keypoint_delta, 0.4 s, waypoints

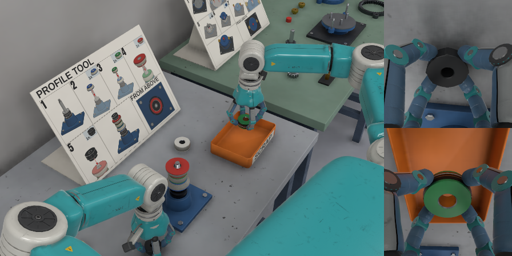R 153 863 1033, 0 100 0, 22 0 -97, 43, tips 0 -28 122, 27 0 122, 0 28 122, -29 0 122. L -95 931 652, 1 100 0, -95 1 -32, 32, tips 0 22 122, 23 0 122, 0 -23 122, -23 0 122. Base. Camera 950, 0 65 76, 100 0 0

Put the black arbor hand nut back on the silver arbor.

R500500501502500484496499512t500512496i484496494m500484494r518496493 L500440510514500505486500495t500476486i466500478m500534478r534500477 B499500500
